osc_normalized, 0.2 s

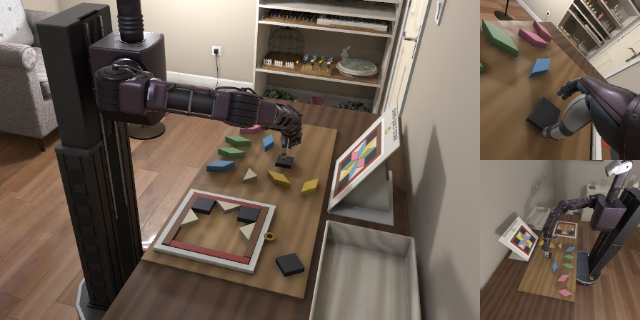R 478 202 61, 0 0 -100, 7 100 0, 64, tips 12 1 104, 20 77 105, 5 77 105, -8 34 55, -18 33 50. Base. Camera 554 -1068 824, -15 83 -54, 98 20 3

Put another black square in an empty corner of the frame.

[0.000, -0.005, -0.064, -0.009, -0.003, -0.015, -0.59, 0.000, 0.000, 0.000, 0.000, 0.000, 0.000, 0.000, 0.000, 0.000, 0.000, 0.000, 0.000, 0.000, 0.000, 0.000, 0.000, 0.000, 0.000]
